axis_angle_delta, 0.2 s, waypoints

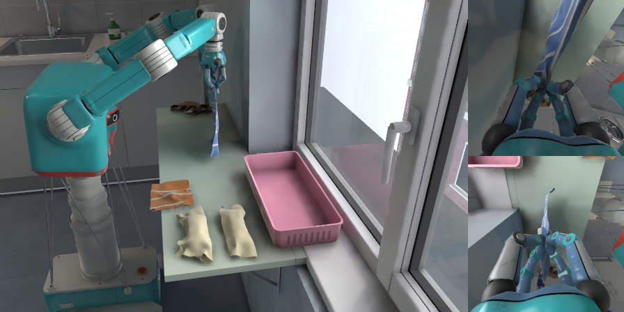R 514 -62 286, 0 -1 -100, -73 68 -1, 0, tips 0 -9 120, 7 0 119, 0 4 118, -6 0 119. L 512 118 284, -1 0 -100, -40 -92 0, 0, tips 0 3 121, 9 0 122, 0 -5 123, -6 0 124. Base. Camera 376 -1494 768, 12 88 -47, 99 -15 -1

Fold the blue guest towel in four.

right position: -3.4 -0.2 -2.3; rotation: 0.27 -0.92 -0.29 0.1; gripper: 0.0; thumb: 0.0 1.4 -0.9; index: -2.1 0.0 -1.5; middle: 0.0 -1.8 -1.3; ring: 2.1 0.0 -1.5
left position: -3.5 0.1 -2.3; rotation: 0.04 -1.00 -0.04 0.1; thumb: 0.0 -1.9 -1.4; index: -2.8 0.0 -2.2; middle: 0.0 3.0 -2.7; ring: 3.2 0.0 -2.7
base: -0.1 0.0 0.0
